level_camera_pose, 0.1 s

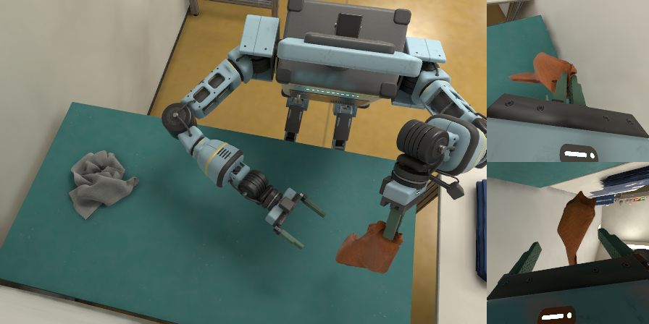R 145 1099 295, 78 14 -61, 60 11 80, 110. L 279 828 214, -17 73 -66, -65 -58 -48, 7. Base. Camera 2106, -4 91 42, 100 4 0
R536775324578514439560511580110 L570707303483573434435442452007 B500500500

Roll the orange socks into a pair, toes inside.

R536776323578514439548549572110 L570707303484574434435442451007
